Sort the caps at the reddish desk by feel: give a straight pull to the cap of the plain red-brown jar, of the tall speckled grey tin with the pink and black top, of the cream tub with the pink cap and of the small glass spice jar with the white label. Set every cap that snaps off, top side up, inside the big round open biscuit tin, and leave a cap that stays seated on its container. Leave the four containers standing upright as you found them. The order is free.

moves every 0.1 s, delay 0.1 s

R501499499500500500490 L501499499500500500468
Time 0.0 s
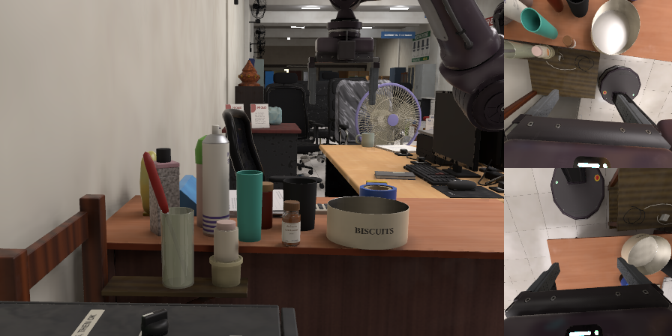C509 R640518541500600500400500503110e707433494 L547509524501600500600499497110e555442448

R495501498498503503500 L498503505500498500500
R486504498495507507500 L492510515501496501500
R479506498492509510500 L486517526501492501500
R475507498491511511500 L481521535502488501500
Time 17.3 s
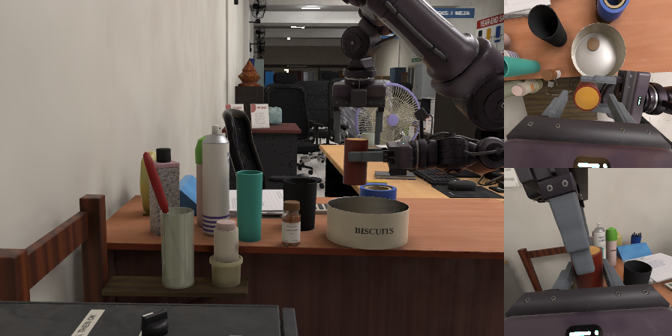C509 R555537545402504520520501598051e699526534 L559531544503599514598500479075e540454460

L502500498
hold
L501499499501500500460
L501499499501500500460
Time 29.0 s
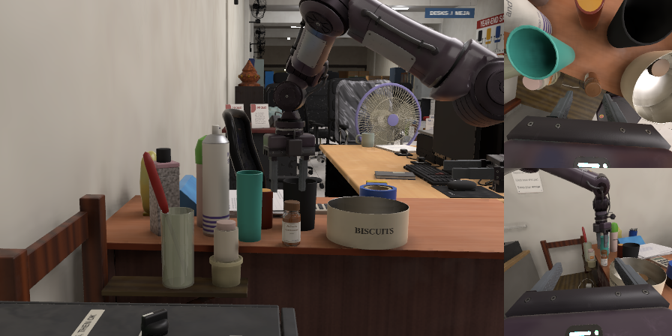C509 R600540517402503521521501598100e740529527 L522560553500600501597500525057e535463482

L457487479499517500500
L454500482499517500500
L454510485500517501500
L459521490500516501500
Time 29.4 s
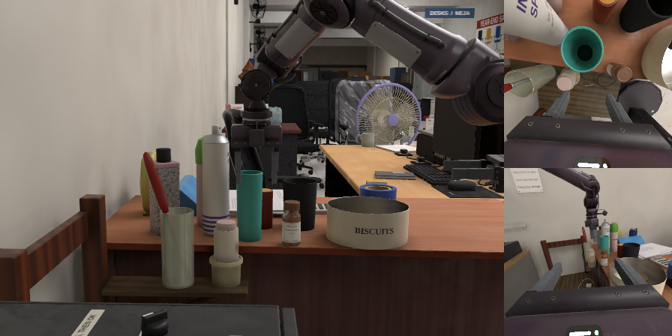C509 R600541517402504521521501598100e740529527 L501555545501600500600499496068e536460480

L466527493500514501500
L478527496500508501500
L490521498500503501500
L497511499
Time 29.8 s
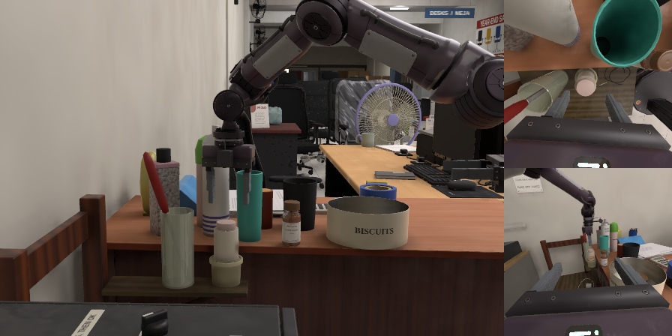C509 R600541517402504521521501598100e740529527 L488566543501600500598499480068e534467485

hold
L502499499
hold
hold
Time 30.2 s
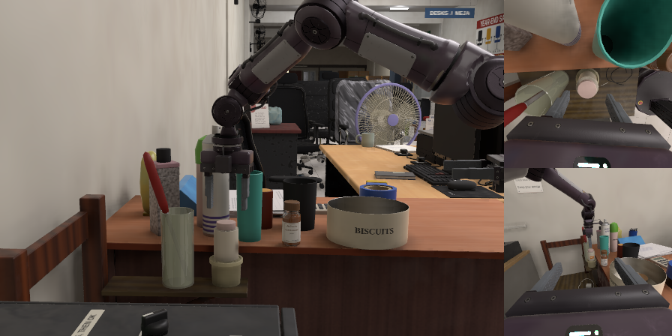C509 R600541517402503521521501598100e740529527 L487568543500600500598500479068e533469486

hold
hold
L501499500
hold
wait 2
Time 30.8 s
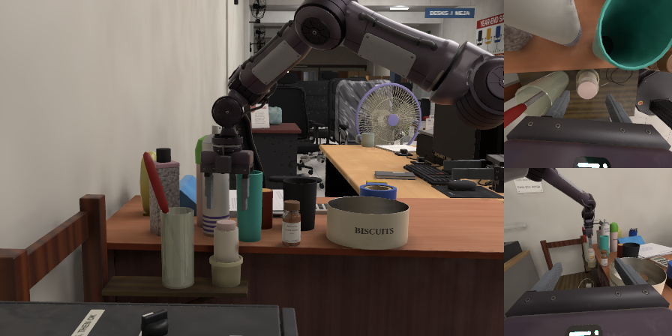C509 R600541517402504521521501598100e740529527 L487568543500600500598500479068e533469486

L501506498
L501514498
L501516498
L501513499
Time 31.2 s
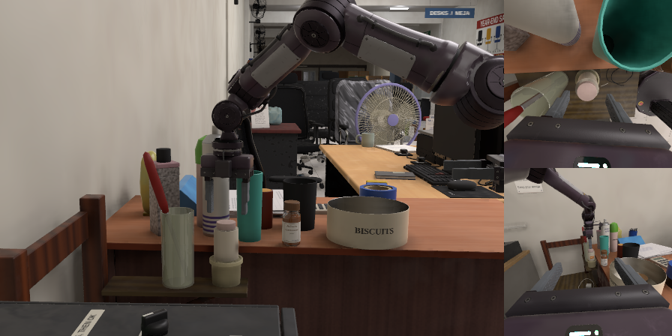C509 R600541517402503521521501598100e740529527 L487572543500600500598500479068e532471487

L501511499
L501510498
hold
L501501499
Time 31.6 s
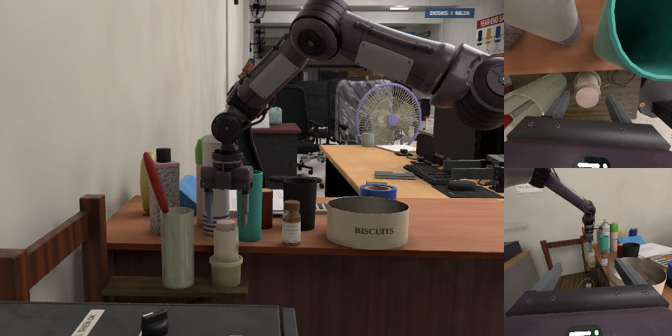C509 R600541517402504521521501598100e740529527 L487578543500600500598500479068e531474487

hold
L502499499500500500460
L502498499500500500460
L501498498500500500460
hold
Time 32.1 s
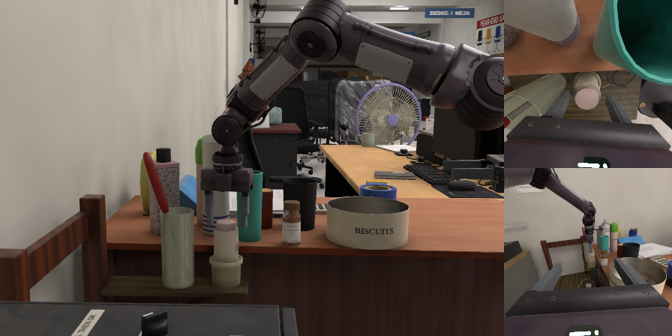C509 R600541517402504521521501598100e740529527 L487578543500600500598500479068e531474488

hold
L501499499501500500460
L501499499500500500460
L501499499500500500490
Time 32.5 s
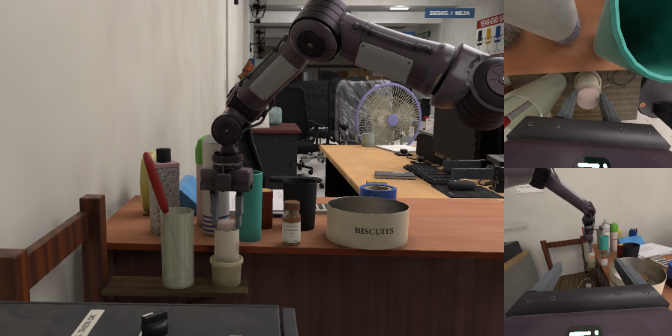C509 R600541517402504521521501598100e740529527 L487578543500600500598500479042e531474487

L501497499500500500490
L502494499500500500490e503496503
L501491499
L502490497
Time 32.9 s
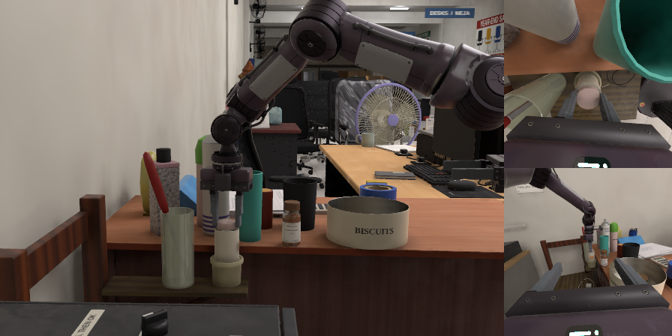C509 R600541517402504521521501598100e740529527 L487577543500600500598500479042e531473488

L501490495
L501488494
L501489494
hold
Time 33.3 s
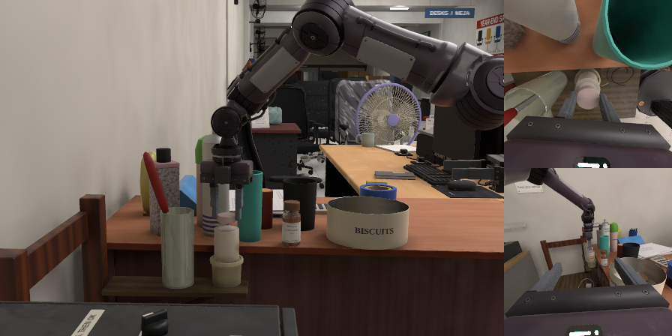C509 R600541517402504521521501598100e740529527 L487573542500600500598500479042e532471486

hold
hold
hold
L503488499
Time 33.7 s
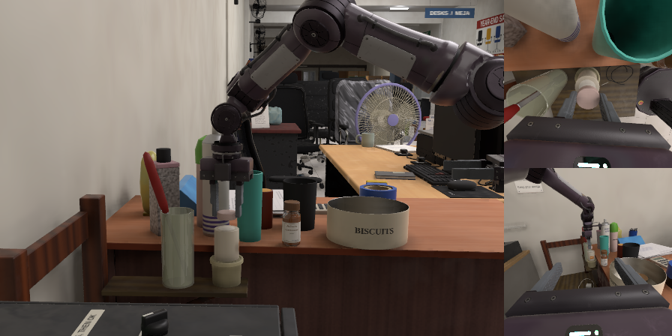C509 R600541517402504521521501598100e740529527 L487572541500600500598499479042e532470486

L508477499
L522471500
L536471502
L545477505500503500500
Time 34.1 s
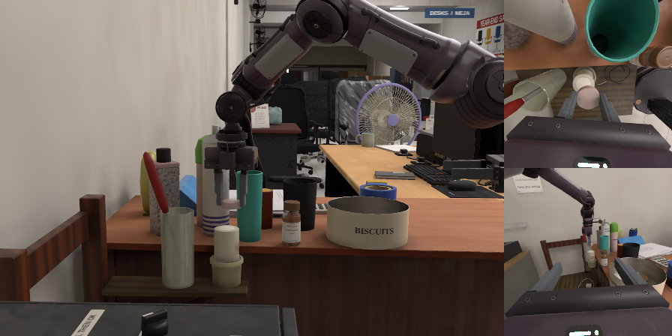C509 R600541517402504521521501598100e740529527 L491564541500600500598500479042e534465482

L550484508500508500500e509484493
L552490511500511500500e509487499
L552494513500513499500e507492503
L552498514500514499500e505495508
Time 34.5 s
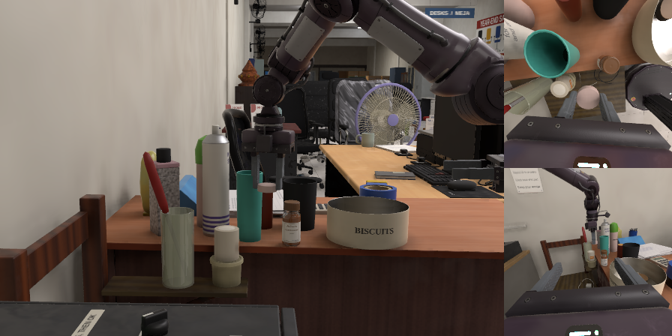C509 R600541517402503521521501598100e740529527 L513556545499600500595501469042e538458478

L552501515500515500500e505495512
L551503516500516500500e506496517
L551505517500517499500e508498521
L550508518500516499500e509499525
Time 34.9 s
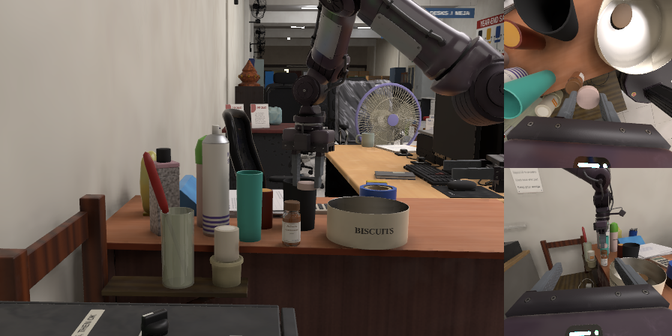C509 R600541517402503521521501598100e740529527 L536557552499600500585500448042e541455482

L549512518501516500500e511500528
L546518517501516500500e507507531
L541525516500515500500e504515534
L530535513500513499500e504518534
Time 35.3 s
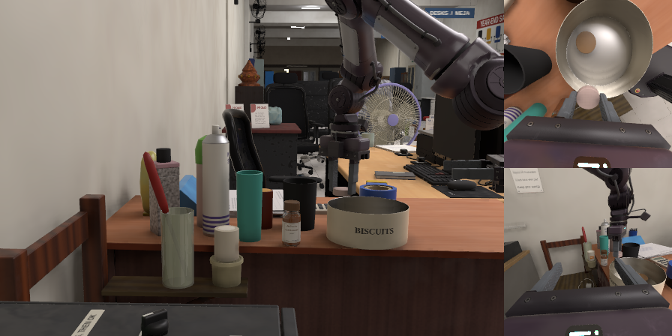C509 R600540517402503521521501598100e740529527 L557563560499600500570500428042e545456494

L519541508501511499500e500524529
L509537504501508500500e497524521
L503530501501505500500e500518516
L501522499
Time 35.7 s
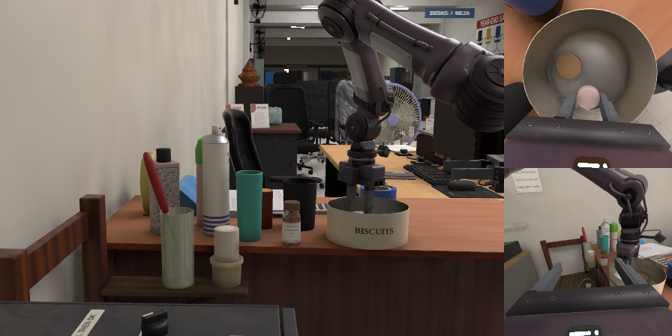C509 R600541517402504521521501598100e740529528 L567580564500600500556500417042e545465507

L500517498
L500512499
L500509499500500500514
hold
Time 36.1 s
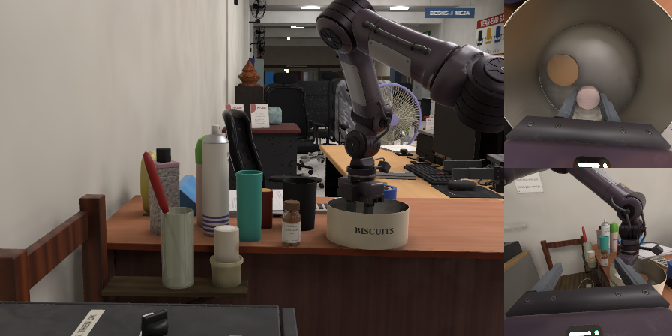C509 R600541517402504521521501598100e740529527 L567589564500600500555500416042e546469510

hold
hold
L501499499
hold
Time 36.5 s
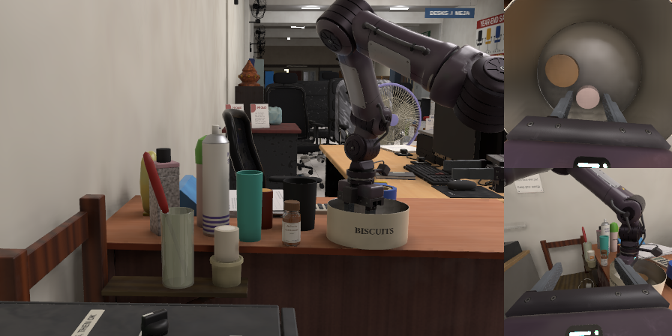C509 R600541517402504521521501598100e740529527 L566590564500600500555500416056e546470511

hold
hold
L501486499
R499499500 L500471499501498500500
R492498504 L499459499503493500500
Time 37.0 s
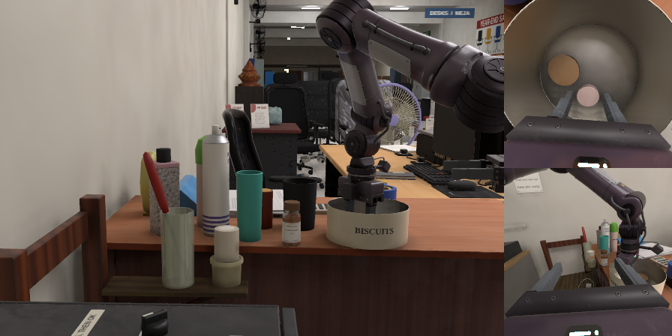C509 R600541517402504521521501598100e740529527 L567586565500600501555500416056e546469510

R482498510501500500500 L497452499504489501503
R470497517 L490450500505486501500
R462496522 L482452500506485500500
R459496524 L477455499506484500500
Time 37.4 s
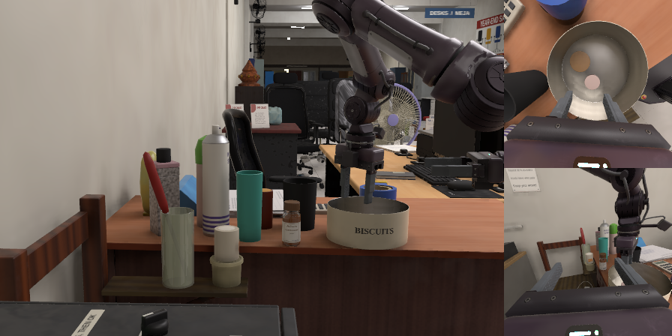C509 R590540523402503520520500598100e732529530 L563565565499600508569506428059e542462498

R459496524e463494509 L474456499506483500500
R459495525 L472459498506483500500
R459495525 L471461497506484501500
R461496523 L470464498506484501500
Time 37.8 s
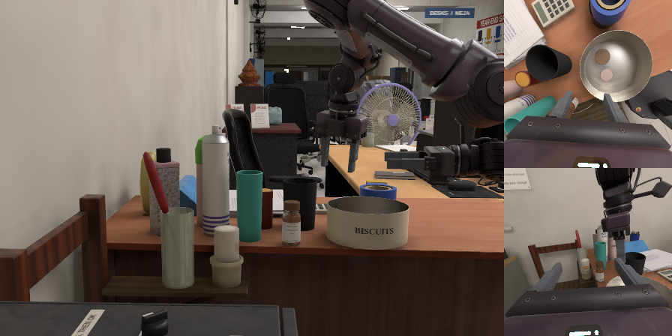C509 R570538535402503520520500598100e715527534 L551546565496598517585512449059e537461483

R465496521 L469466498506483500500
R474496516 L468469497506483500500e504491484
R483497510 L466471497506483501500e508486485
R493498504 L466472497506483501500e505491489
